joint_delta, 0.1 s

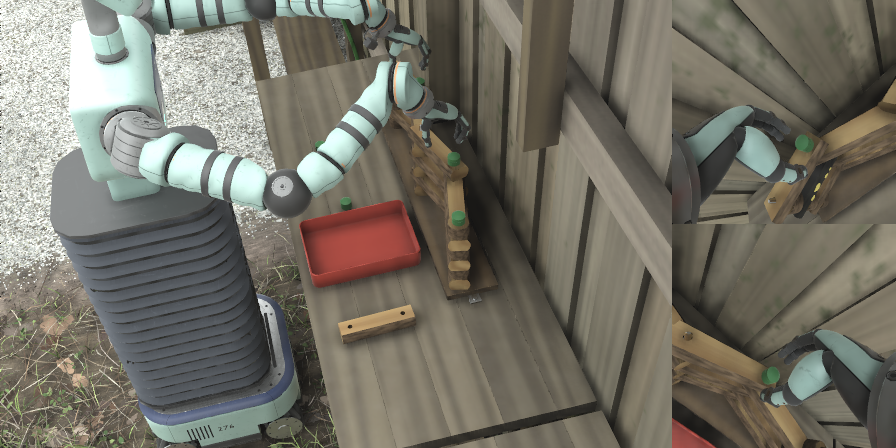R joints 68 50 -34 77 83 -98 60, 641 -267 255, -1 1 -100, 100 0 -1, 48, tips 13 9 105, 20 70 106, 5 70 106. L joints 88 19 -51 59 76 -100 82, 641 -3 255, -1 0 -100, -100 0 1, 48, tips 12 -9 104, 20 -69 105, 5 -69 106. Torso joints 299. Base. Camera 285 -1520 1372, 6 70 -72, 97 -20 -11

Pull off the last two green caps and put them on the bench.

R509486502445477533450501t500499500i500500500 L520466498413469559446499t500500500i500500500 B500500500
